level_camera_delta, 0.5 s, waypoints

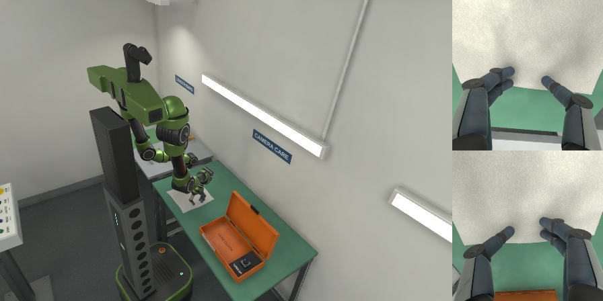R -107 1407 1411, 1 100 1, 80 -1 59, 41, tips 0 -30 146, 12 27 147, -12 28 147. L -223 1407 1565, 1 100 1, -80 1 -60, 44, tips 0 31 145, 12 -29 147, -12 -31 147. Base. Camera 2225, 4 56 83, 100 -7 0

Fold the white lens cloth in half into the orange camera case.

R501503501500500499481t500499500i500490500m500490500 L500504499500500500496t500501500i500508500m500501500
